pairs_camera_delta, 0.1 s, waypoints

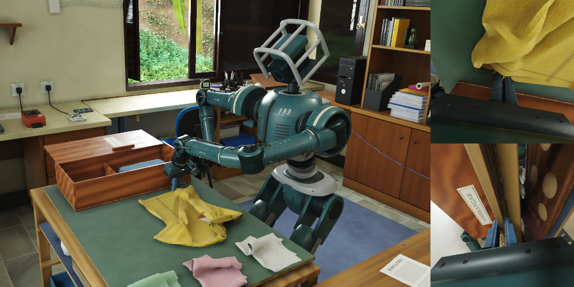R -127 133 1916, -54 28 -79, -1 94 34, 12. L -158 177 1720, -19 83 52, -81 16 -56, 4. Base. Camera 764, 3 -95 -32

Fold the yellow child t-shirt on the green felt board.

R: position x=+1 y=-5 z=-2 rotation rx=-0.2 ry=-0.1 rz=+0.2 grip=-6 | L: position x=+4 y=+1 z=-4 rotation rx=-0.5 ry=+0.4 rz=+0.6 grip=-3 | base forward=+0 left=+0 turn_left=+0.0
